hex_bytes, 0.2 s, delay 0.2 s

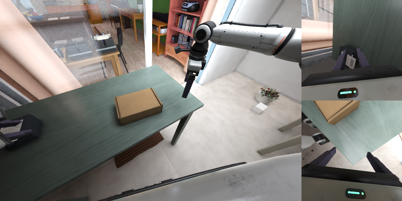R 194 368 423, 0 100 0, 30 0 95, 127. L -508 366 178, -36 78 51, 64 60 -47, 40. Base. Head -12 49. Camera 1299, 0 75 66, 100 0 0

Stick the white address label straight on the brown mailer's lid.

80080080080080080001163487D84B8AD85D95EAFF800800800800800
